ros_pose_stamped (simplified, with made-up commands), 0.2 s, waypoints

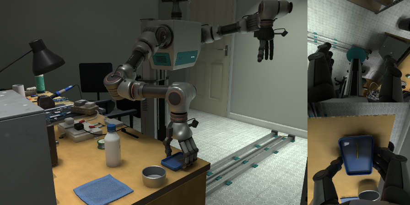R 432 -635 20, 0 0 -100, 98 -20 0, 71, tips 0 -47 145, 23 41 146, 0 41 146, -23 41 146. L 559 -10 342, 0 0 -100, 0 -100 0, 126, tips 0 76 145, 23 -74 147, 0 -74 147, -23 -74 147. Camera 841 -1357 445, -56 79 -25, 82 58 -2
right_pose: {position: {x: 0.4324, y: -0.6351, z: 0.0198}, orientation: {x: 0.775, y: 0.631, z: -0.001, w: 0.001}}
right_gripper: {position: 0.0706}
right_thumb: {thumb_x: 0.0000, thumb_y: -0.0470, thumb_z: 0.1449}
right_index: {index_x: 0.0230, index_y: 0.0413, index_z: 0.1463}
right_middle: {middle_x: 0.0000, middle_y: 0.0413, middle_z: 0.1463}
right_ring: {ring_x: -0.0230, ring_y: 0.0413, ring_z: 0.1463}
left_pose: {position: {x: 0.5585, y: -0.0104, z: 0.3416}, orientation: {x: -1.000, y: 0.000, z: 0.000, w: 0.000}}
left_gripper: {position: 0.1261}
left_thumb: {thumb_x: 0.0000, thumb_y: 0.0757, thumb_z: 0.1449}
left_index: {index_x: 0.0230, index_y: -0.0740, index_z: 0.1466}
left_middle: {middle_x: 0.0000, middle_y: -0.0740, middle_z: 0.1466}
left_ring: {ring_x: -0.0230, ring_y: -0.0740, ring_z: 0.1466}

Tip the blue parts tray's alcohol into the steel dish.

right_pose: {position: {x: 0.4323, y: -0.6350, z: 0.0202}, orientation: {x: 0.775, y: 0.631, z: -0.001, w: 0.001}}
right_gripper: {position: 0.0556}
right_thumb: {thumb_x: 0.0000, thumb_y: -0.0355, thumb_z: 0.1443}
right_index: {index_x: 0.0230, index_y: 0.0348, index_z: 0.1457}
right_middle: {middle_x: 0.0000, middle_y: 0.0348, middle_z: 0.1457}
right_ring: {ring_x: -0.0230, ring_y: 0.0348, ring_z: 0.1457}
left_pose: {position: {x: 0.5585, y: -0.0103, z: 0.3417}, orientation: {x: -1.000, y: 0.000, z: 0.000, w: 0.000}}
